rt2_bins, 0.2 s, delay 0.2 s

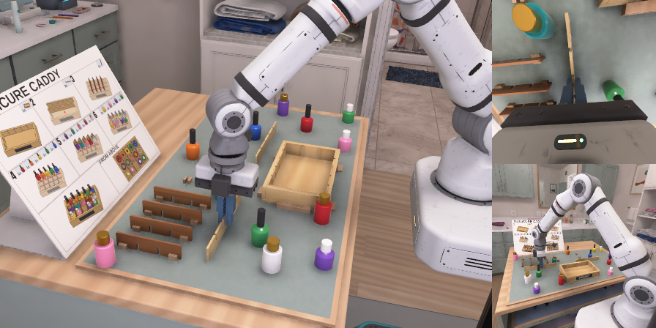R 546 281 35, 0 0 -100, -100 2 0, 4. Base. Camera 336 1026 601, 20 -84 -50, -97 -25 4

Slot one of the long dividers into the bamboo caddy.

0 127 127 141 128 128 128 255 128 128 128
